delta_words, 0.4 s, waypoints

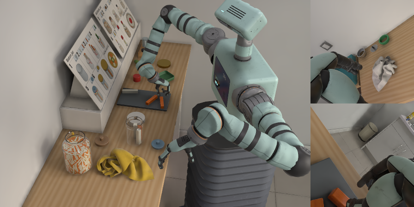R 62 1322 1781, 0 100 0, 100 0 4, 14, tips 13 21 105, 13 57 105, 5 37 62. L 82 950 925, 0 100 0, 98 0 18, 81, tips 13 10 103, 18 -89 104, 3 -90 105. Base. Camera 1383, 1 61 79, 100 -2 0

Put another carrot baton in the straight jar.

R left 8 down 28 away 17 tipaway 1 open 1t500500500i500500501m500500500 L right 0 tipaway 0 B500501500
